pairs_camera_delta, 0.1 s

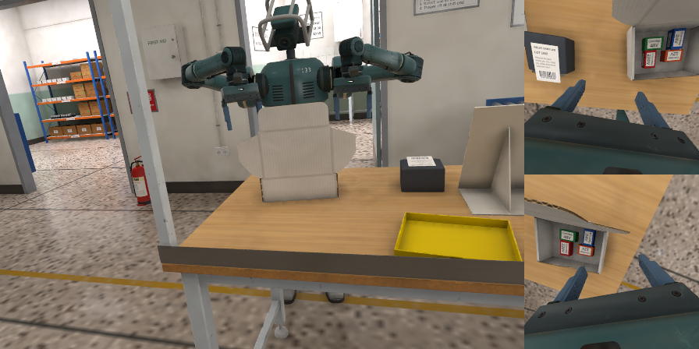R -53 -160 1146, 17 98 13, -95 20 -26, 92. L 294 -192 1174, 7 98 18, -91 -1 41, 89. Base. Camera 414, -11 -95 -28

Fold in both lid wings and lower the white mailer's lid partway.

R: position x=-2 y=+9 z=-40 rotation rx=-0.7 ry=-0.8 rz=+0.1 | L: position x=-31 y=+6 z=-41 rotation rx=-1.3 ry=+3.3 rz=+1.7 grip=+4 | base forward=+0 left=+0 turn_left=+0.0
